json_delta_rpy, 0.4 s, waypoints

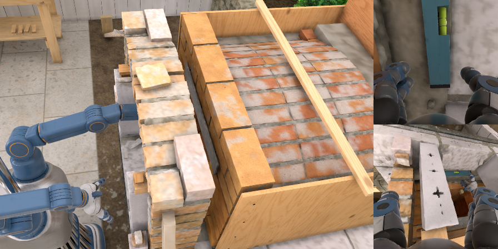R 364 -213 346, 53 25 -81, -17 97 18, 115, tips 0 -72 115, 15 71 117, -15 71 118. L 671 185 77, 4 -17 -98, -100 -4 -3, 80, tips 0 52 116, 15 -50 118, -15 -51 118. Camera 442 -788 1513, 20 59 -78, 97 -21 9

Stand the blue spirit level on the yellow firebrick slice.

{"right": {"position": {"x": 0.2, "y": 0.1, "z": -0.1}, "index": {"index_x": 0.0, "index_y": -0.4, "index_z": -0.3}, "middle": {"middle_x": 0.0, "middle_y": -0.1, "middle_z": 0.1}}, "left": {"position": {"x": -4.4, "y": -1.6, "z": -53.5}, "rotation": {"roll": 0.1, "pitch": 0.7, "yaw": 1.0}, "thumb": {"thumb_x": 0.0, "thumb_y": -0.2, "thumb_z": 0.0}, "index": {"index_x": 0.0, "index_y": -0.3, "index_z": 0.0}, "middle": {"middle_x": 0.1, "middle_y": -0.3, "middle_z": 0.0}}}
